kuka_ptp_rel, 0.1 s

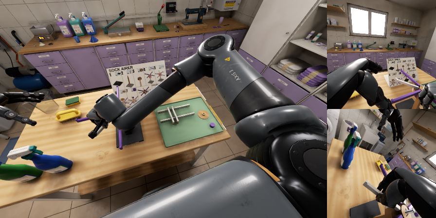R joints 91 36 -100 117 37 -50 84, 473 143 251, 7 4 -100, 74 67 8, 5, tips 17 36 123, 24 57 125, 6 57 125, -14 43 57. L joints -6 72 17 114 107 -52 18, 538 333 378, 7 -69 -72, -99 7 -16, 96, tips 17 13 122, 29 -106 123, 6 -107 125, -18 -107 121. Torso joints 847. Base. Head -20 52. Camera 121 -26 716, 58 -21 -78, -34 -94 0

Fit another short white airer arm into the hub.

R: GRIP(0.0)
R: SET_thumb({thumb_x -1.0, thumb_y -7.4, thumb_z 3.2})
R: SET_index({index_x 1.0, index_y 3.6, index_z 2.0})
R: SET_middle({middle_x 0.0, middle_y 3.4, middle_z 2.2})
L: PTP_REL {A1 -0.04, A2 0.00, A3 0.04, A4 0.05, A5 -0.01, A6 0.01, A7 0.02}
